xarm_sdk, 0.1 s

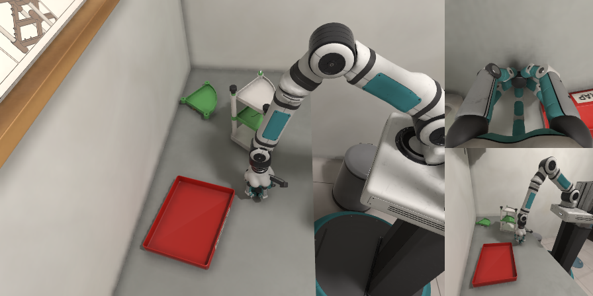R 492 143 25, 0 0 -100, 86 50 0, 24, tips 0 -19 146, 18 -6 146, 12 16 146, -12 16 146, -19 -6 146. Base. Camera 233 787 1110, 34 -54 -77, -88 -48 -5
arm.set_servo_cartesian([492.2, 142.8, 24.6, -179.9, 0.1, 120.2])
arm.set_gripper_position(127)
arm.move_thumb(0.0, -19.2, 146.1)
arm.move_index(18.5, -6.2, 145.7)
arm.move_middle(11.6, 16.4, 145.7)
arm.move_ring(-11.9, 16.2, 146.1)
arm.move_little(-18.7, -6.3, 145.8)
base.move(0.0, 0.0, 0.0)

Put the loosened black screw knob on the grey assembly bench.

arm.set_servo_cartesian([491.9, 142.4, 23.7, -179.8, 0.1, 120.3])
arm.set_gripper_position(56)
arm.move_thumb(0.0, -20.2, 146.0)
arm.move_index(18.5, -7.1, 145.7)
arm.move_middle(12.6, 16.5, 145.7)
arm.move_ring(-11.9, 16.3, 147.2)
arm.move_little(-19.8, -6.3, 145.9)
base.move(0.0, 0.1, 0.0)
